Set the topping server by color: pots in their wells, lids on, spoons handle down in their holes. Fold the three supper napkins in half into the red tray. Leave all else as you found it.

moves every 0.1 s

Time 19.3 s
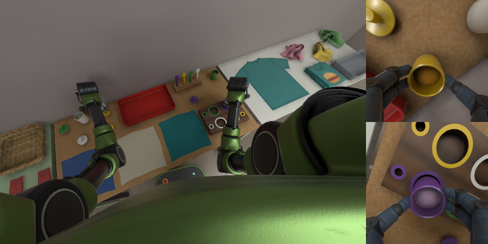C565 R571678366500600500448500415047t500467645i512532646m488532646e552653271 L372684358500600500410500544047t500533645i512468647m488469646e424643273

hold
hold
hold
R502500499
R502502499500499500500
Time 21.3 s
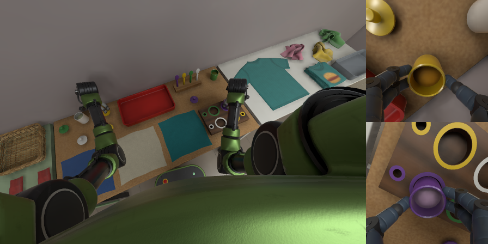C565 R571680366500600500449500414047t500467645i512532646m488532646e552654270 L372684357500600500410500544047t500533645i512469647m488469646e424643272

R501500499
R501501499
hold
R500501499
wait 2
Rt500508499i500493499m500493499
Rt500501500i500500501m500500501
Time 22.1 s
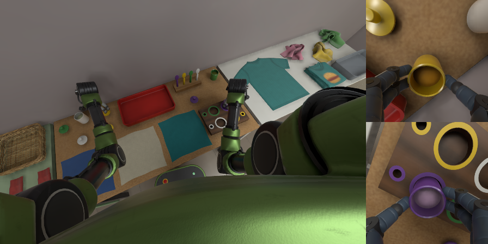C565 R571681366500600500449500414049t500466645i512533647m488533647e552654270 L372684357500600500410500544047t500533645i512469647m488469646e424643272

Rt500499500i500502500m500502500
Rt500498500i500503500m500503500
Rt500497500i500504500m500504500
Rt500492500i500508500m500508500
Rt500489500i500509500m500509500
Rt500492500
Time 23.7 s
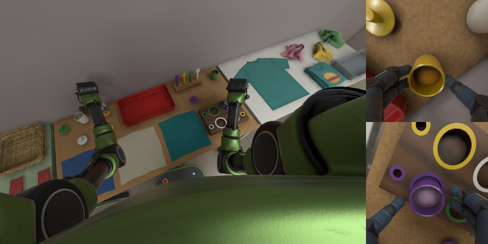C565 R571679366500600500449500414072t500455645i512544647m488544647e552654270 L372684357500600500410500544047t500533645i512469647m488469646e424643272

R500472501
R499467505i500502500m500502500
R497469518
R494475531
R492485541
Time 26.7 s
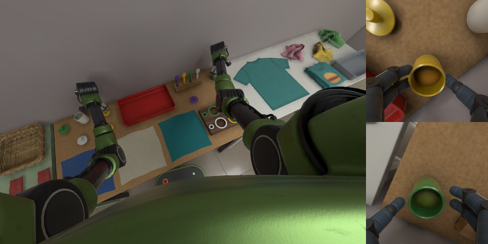C566 R558684431500600500448500415070t500456645i512543647m488543647e550622329 L372684357500600500410500544048t500534646i512469647m488470646e424643272

Rt500505500i500495500m500495500
Rt500505500i500495500m500495500
Rt500505500i500495500m500495500
Rt500505500i500495500m500495500
Rt500505500i500495500m500495500
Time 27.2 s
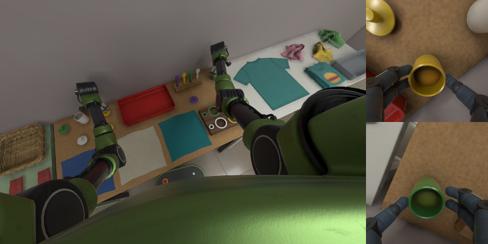C566 R558684431500600500448500415056t500463645i512537647m488537647e550622329 L372684357500600500410500544048t500534646i512469647m488470646e424643272

Rt500505500i500495500m500495500
Rt500499500i500495500m500495500
Ri500495500m500495500
Ri500495500m500499500
Ri500495500m500501500
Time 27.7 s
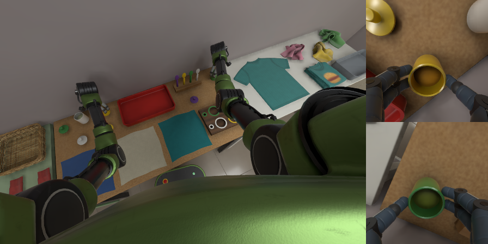C566 R558684431500600500448500415052t500462645i512531647m488532647e550622329 L372684357500600500410500544048t500534646i512469647m488470646e424643272

Rt500506499i500496499m500496499
Rt500513498i500493498m500491498
Rt500517496i500489497m500487497
Rt500516497
Ri500487497m500487497
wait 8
R500496499
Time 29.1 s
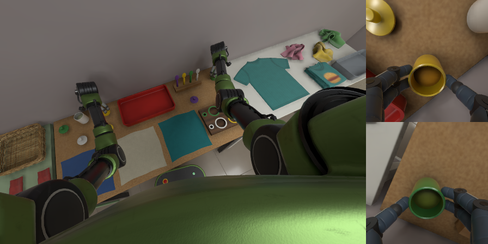C566 R558684431500600500448500415048t500466645i512530646m488531646e549622329 L372684357500600500410500544047t500534646i512469647m488470646e424643272

R499493499
R500487499
R500481498
R500473498
R500467496
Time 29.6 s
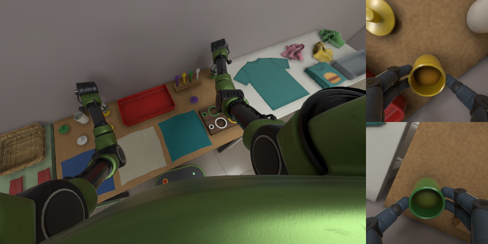C566 R558679431500600500448500415048t500465645i512530646m488531646e549623329 L372684357500600500410500544047t500534646i512469647m488470646e424643272

R499463490
R498464481500500501500
R497473469
R496484460
R496493454
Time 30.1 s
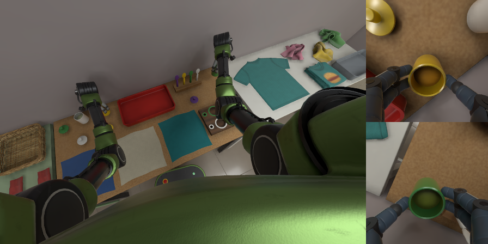C566 R557667424499600501448500414048t500465645i512530646m488531646e549629322 L372684357500600500410500544048t500534646i512469647m488470646e424643272

R495497452
R495499451
R495500452
R495500452
R495500452
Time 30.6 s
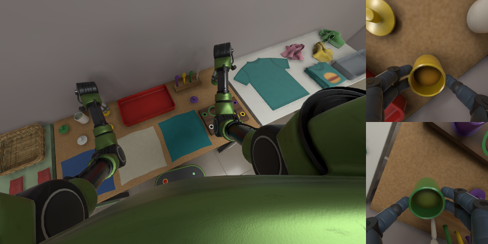C566 R555666403499600501448500415048t500466645i512530646m488531646e549641306 L372684357500600500410500544047t500534646i512469647m488470646e424643272

R495500452
R496500452
R496499452
R496499452
R495499452
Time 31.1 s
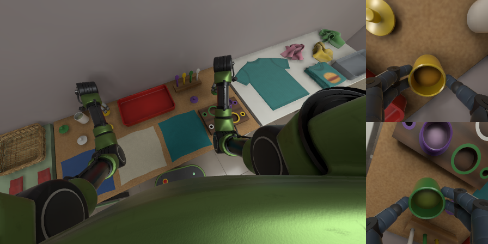C565 R553666383499600501448500415048t500465645i512530646m488531646e548649290 L372684357500600500410500544047t500534646i512469647m488470646e424643272

R495500452
R495501452
R496502454
R496507459
R497512465
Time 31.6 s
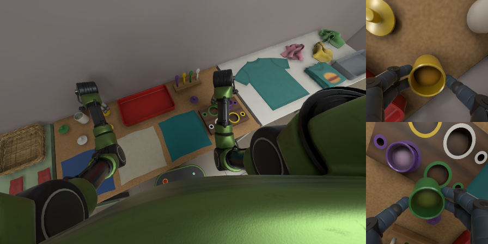C565 R550667363499600501448500415048t500465645i512530646m488531646e549653273 L372684357500600500410500544047t500534646i512469647m488470646e424643272

R498517475
R499518485
R500515492
R500510495
R500505497
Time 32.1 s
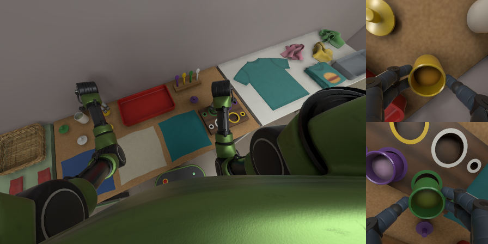C565 R550674357499600500448500414048t500465645i512530646m488531646e550654264 L372684357500600500410500544047t500534646i512469647m488470646e424643272

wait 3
R501499499
hold
hold
R501500500
hold
hold
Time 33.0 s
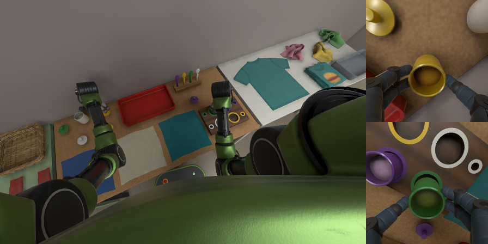C565 R550674357499600500448500414048t500465645i512530646m488531646e550654263 L372684357500600500410500544047t500534646i512469647m488470646e424643272

R501499499
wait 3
R501500498
R502500498
hold
R501500499
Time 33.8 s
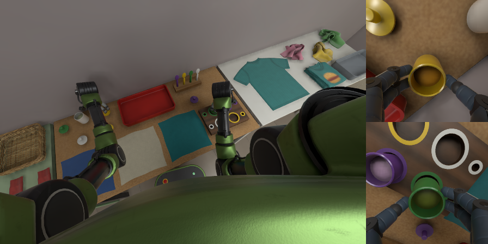C565 R550675356499600500448500415048t500465645i512530646m488531646e550654263 L372684357500600500410500544047t500534646i512469647m488470646e424643272

R500501499
hold
hold
R501500499
R501501499
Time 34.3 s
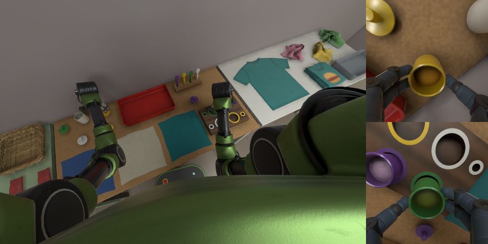C565 R550675356499600500448500414048t500465645i512530646m488531646e550654263 L372684357500600500410500544047t500534646i512469647m488470646e424643272

hold
R500501499
hold
R500501499
hold
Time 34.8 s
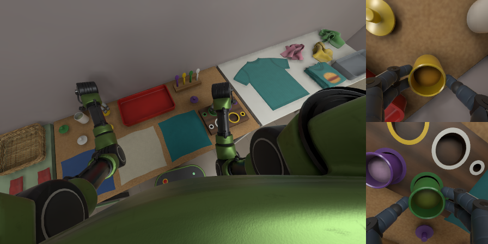C565 R550676356499600500448500414048t500465645i512530646m488531646e550654262 L372684357500600500410500544047t500534646i512469647m488470646e424643272

hold
R501500499
hold
R500501499
hold
R500501499
